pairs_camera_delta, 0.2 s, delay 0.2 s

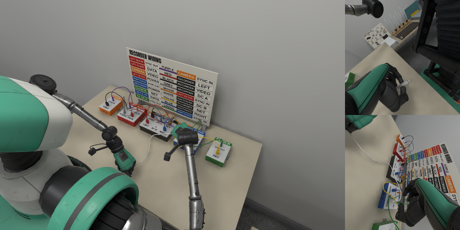R 55 117 920, 38 43 82, -59 -56 57, 11, tips 17 29 107, 17 66 108, 6 43 74, -10 40 66, -21 39 60. L -228 287 948, -8 77 64, -73 -48 49, 1, tips 18 -34 106, 19 -56 108, 7 -44 66, -10 -41 59, -22 -41 53. Base. Camera 917, -1 -71 -70

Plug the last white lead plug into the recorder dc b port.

R: position x=-1 y=+0 z=+1 rotation rx=+0.2 ry=+0.2 rz=-0.6 grip=-1 thumb thumb_x=+0 thumb_y=+0 thumb_z=+0 index index_x=+0 index_y=-1 index_z=+0 middle middle_x=+0 middle_y=+0 middle_z=+0 ring ring_x=+0 ring_y=+0 ring_z=+0 little little_x=+0 little_y=+0 little_z=+0 | L: position x=+37 y=-103 z=+22 rotation rx=+16.5 ry=+6.9 rz=-12.1 grip=-1 thumb thumb_x=+1 thumb_y=-6 thumb_z=-3 index index_x=+1 index_y=+7 index_z=-4 middle middle_x=+0 middle_y=-1 middle_z=-3 ring ring_x=-1 ring_y=-1 ring_z=-2 little little_x=+0 little_y=-1 little_z=-1
